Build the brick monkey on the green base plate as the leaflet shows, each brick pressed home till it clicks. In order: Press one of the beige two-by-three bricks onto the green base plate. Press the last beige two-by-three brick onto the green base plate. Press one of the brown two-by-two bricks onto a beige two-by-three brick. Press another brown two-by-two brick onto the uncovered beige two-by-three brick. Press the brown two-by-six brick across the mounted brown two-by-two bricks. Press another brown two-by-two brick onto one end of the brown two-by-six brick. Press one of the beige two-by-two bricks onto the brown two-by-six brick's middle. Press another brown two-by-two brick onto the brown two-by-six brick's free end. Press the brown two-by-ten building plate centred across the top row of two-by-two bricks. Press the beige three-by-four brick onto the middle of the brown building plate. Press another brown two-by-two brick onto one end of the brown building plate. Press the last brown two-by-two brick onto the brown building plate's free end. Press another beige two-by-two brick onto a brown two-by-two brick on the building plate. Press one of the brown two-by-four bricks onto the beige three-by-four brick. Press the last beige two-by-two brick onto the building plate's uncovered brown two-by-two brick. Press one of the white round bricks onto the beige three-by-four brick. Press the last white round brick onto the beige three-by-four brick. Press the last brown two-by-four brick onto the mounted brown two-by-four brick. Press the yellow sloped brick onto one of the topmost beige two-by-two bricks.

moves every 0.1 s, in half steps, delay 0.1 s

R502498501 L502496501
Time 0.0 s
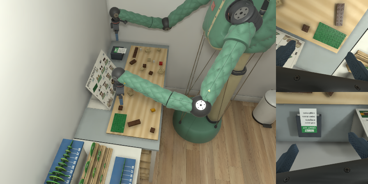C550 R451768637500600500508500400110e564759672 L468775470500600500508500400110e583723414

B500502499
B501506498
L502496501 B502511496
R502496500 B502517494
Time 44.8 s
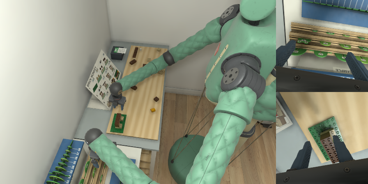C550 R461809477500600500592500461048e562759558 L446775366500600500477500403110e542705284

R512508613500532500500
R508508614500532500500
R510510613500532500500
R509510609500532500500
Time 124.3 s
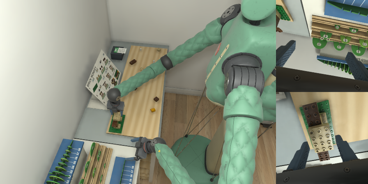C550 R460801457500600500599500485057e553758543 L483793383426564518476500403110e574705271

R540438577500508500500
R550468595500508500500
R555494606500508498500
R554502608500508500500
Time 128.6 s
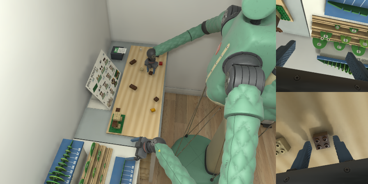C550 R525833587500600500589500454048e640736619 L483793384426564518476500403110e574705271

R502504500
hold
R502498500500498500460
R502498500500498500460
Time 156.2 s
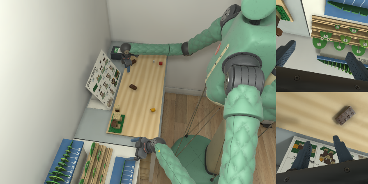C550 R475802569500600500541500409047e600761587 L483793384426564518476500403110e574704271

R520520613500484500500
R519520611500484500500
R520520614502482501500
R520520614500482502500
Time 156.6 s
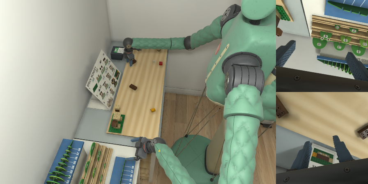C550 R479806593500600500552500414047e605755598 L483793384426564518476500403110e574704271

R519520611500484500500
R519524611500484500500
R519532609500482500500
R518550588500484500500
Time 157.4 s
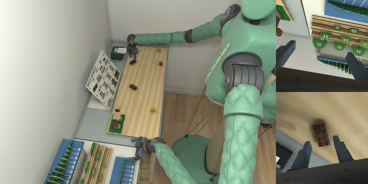C550 R484825625500600500569500427047e607749605 L483793384426564518476500403110e574704271

hold
hold
hold
hold
hold
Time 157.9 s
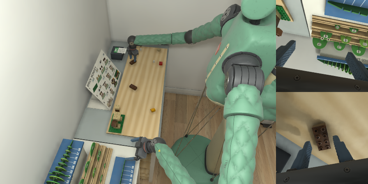C550 R484827625500600500569500428047e607749604 L483793384426564518476500403110e574704271

R502512501500498500500
R502528500
R502534500
R502528500
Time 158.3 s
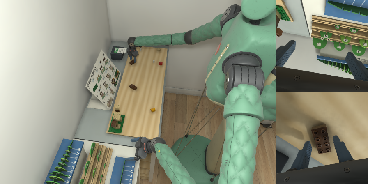C550 R484832625500600500570500428047e606750603 L483793384426564518476500403110e574704271

R502514500
R502504500
hold
R502498500500500500460
R502496500500500500460
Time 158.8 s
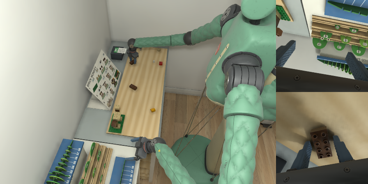C550 R484834625500600500570500428047e606751602 L483793384426564518476500403110e574704271

R502496500500500500460
R502498500500500500460
R502498500
hold
R501482498
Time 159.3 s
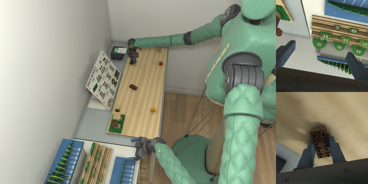C550 R484834625500600500570500428030e606751602 L483793384426564518476500403110e574704271

R500456490
R496438466500498500500
R491440430500492500500
R488452404500488500500
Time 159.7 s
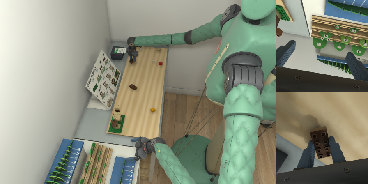C550 R483825620500600500571500429030e607750604 L483793384426564518476500403110e574704271

R486464392500488500500
R484472386500488500500e478522468
R484476385498486500500e475524465
R484476386498486500500
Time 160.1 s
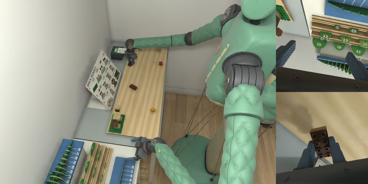C550 R480818597500600501577500436030e606753599 L483793384426564518476500403110e574704271

R485474388500488500500
R485474388500488500500
R485474390498488500500
R484476386498488500500
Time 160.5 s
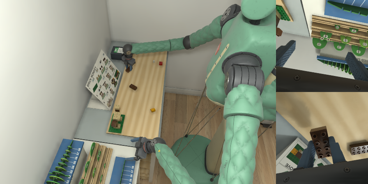C550 R476814574500600500582500443030e600757593 L483793384426564518476500403110e574704271

R486476392500488500500
R485476388500488500500
R485474390500488500500
R485474388500486500500
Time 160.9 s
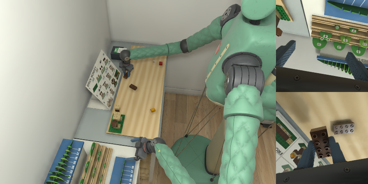C550 R472809550500600500587501451030e592760585 L483793383426564518476500403110e574704271

R487476390498486499500
R485474388498488500500e448516439
R485474390500488500500
R486474388500488500500
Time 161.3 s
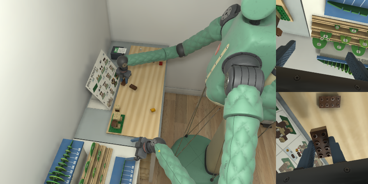C550 R468804527500600500591500459030e583763574 L483793383426564518476500403110e574705271

R484474386500488500500
R483474391498488500500
R486476392498488500500
R485474388498488500500
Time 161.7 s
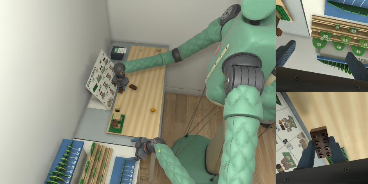C550 R464799503500600500594500467030e573764562 L483793383426564518476500403110e574705271

R486478386500486500500
R485482388500486500500
R484486386500488500500
R485492388500488500500
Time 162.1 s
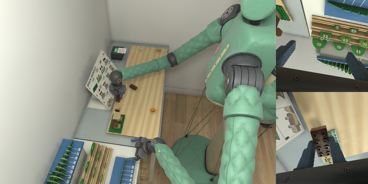C550 R460796480500600500597500476030e562763548 L483793383426564518476500403110e574705271

R486496392499488502500
R490504410499490502500
R493512440500492500500
R498516466
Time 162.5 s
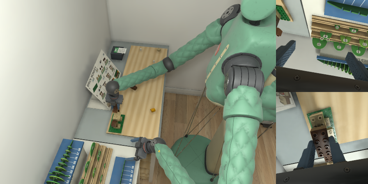C550 R457796459500600500599500484030e555762536 L483793383426564518476500403110e574705271

R499516488
R501512498
hold
hold
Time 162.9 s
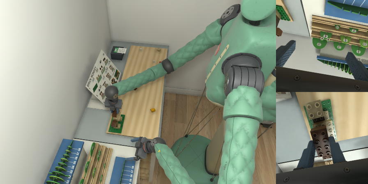C550 R456800456500600500599500485030e555762534 L483793384426564518476500403110e574705271

hold
R503508503
R503518503
R503518503
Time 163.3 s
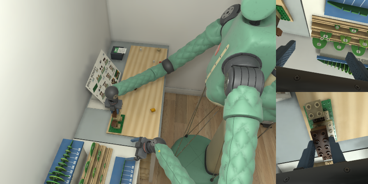C550 R456802456500600500599500485030e555762534 L483793383426564518476500403110e574705271

R502512501
R502510501
R502510501
R502516501
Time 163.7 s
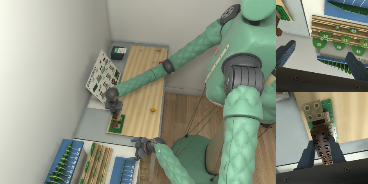C550 R456805456500600500599500485030e556763534 L483793383426564518476500403110e574705271

R504524501
R504526501
hold
hold
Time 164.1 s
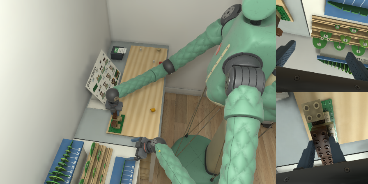C550 R456806456500600500599500485031e556763533 L483793384426564518476500403110e574705271

R502508501e501504489
R502500501500498500511
R504498501
R505496503
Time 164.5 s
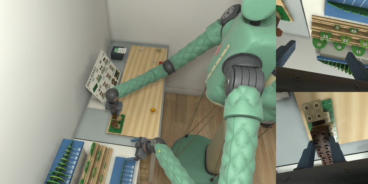C550 R456806456500600500599500486030e556763533 L482793383426564518476500403110e574705271

hold
hold
hold
R502492501
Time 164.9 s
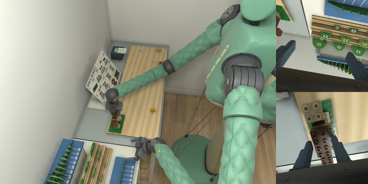C550 R457806456500600500599500486041e556764533 L483793383426564518476500403110e574705271

R503470503500502500500
R507446511498504500506
R518436541498504500500
R532444572500506500500
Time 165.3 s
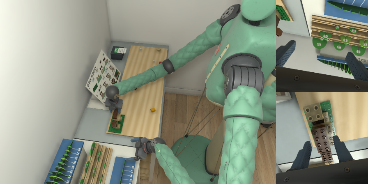C550 R458797459500600500599500484047e557763537 L483793383426564518476500403110e574705271

R541464597500508500500
R546486602500508500500
R547500606500508500500
R546506604500506498500
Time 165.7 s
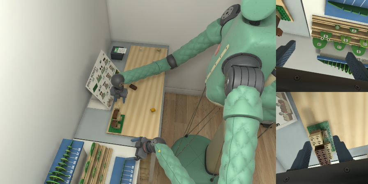C550 R467793480499600500598501479047e567765553 L483793384426564518476500403110e574705271

R545508604500506498500
R545510604502508500500e559502564
R546512608502508500500e563502563
R546512604500508500500
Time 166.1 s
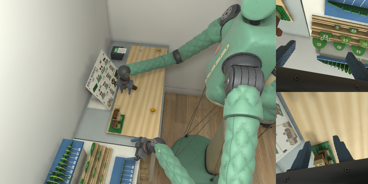C550 R476796501500600500596500474047e581766568 L483793383426564518476500403110e574705271

R547512606500508500500
R547512608500508500500
R544510602500506500500
R545510606500508500500
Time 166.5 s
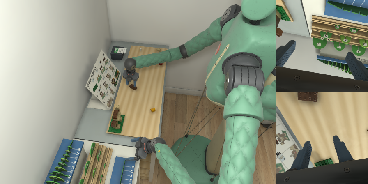C550 R485798523499600500595500468047e596763582 L483793384426564518476500403110e574705271

R547512606500508500500
R545512604500506500500
R544512602500506500500e559478547
R547512606500508500500
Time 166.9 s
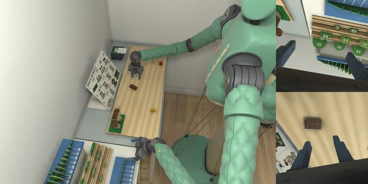C550 R495801545500600500593500464047e611758595 L483793384426564518476500403110e574705271

R546512602500508500500
R545512606500508500500
R546512608500508500500
R546512604500508500500
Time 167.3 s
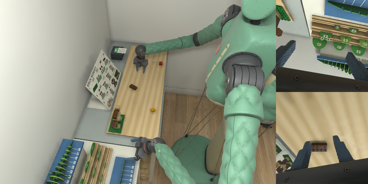C550 R504804566500600500591500458047e625751605 L483793384426564518476500403110e574705271

R547512606502508500500e555466538
R546512604500506500500e549468533
R546512608500508500500e549464533
R547510606500508500500e545460532
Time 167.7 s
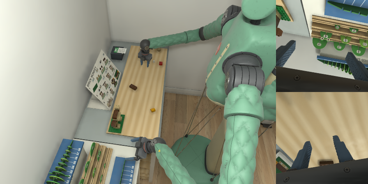C550 R513807588500600500588500453047e637743614 L483793384426564518476500403110e574705271

R546510604500508500500e542460529
R547512606500506500500e540462527
R544512602500508500500
R545512604502508500500
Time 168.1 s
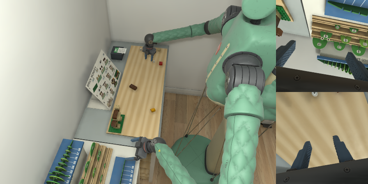C550 R523810610500600499586500449047e647734620 L483793384426564518476500403110e574705271

R546510604502508500500
R546510604500506500500
R546510604500508500500
R546510602500508500500
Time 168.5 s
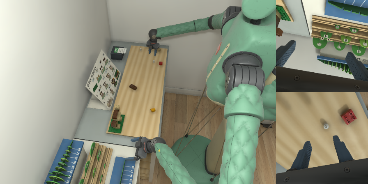C550 R532813632500600499583500444047e654726625 L483793384426564518476500403110e574705271

R546510602502508500500e516480508
R545510606502508500500
R546512602500508500500
R543514598500506502500
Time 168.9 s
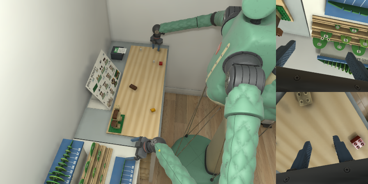C550 R542816654500600499579499439047e658720627 L483793384426564518476500403110e574705271

R541526591502506501500
R536538580502506500500
R525544549502506500500
R510540522502504500500
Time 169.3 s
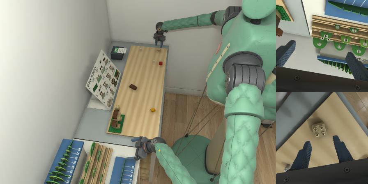C550 R549824671500600500577500436047e658722626 L483793384426564518476500403110e574705271

R503524505
R501506498
hold
hold
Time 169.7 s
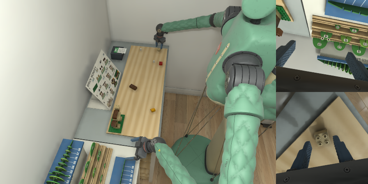C550 R549827671500600500576500435047e657724625 L483793384426564518476500403110e574705271

hold
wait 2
R501494496
R501494496
hold
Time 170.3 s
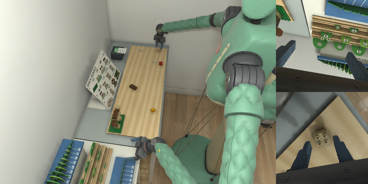C550 R549827671500600500576500435047e657724625 L483793384426564518476500403110e574705271

hold
R501512498500496500500
R501526498500494500500
R501532498500492500500
R500524498500492502500
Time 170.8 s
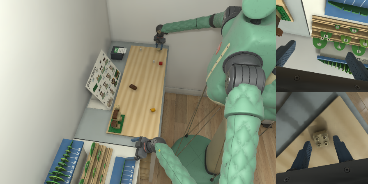C550 R549831671500600500578500438047e655726624 L483793384426564518476500403110e574705271

R500514498
R501502498500498500500
hold
R503496497500500500460
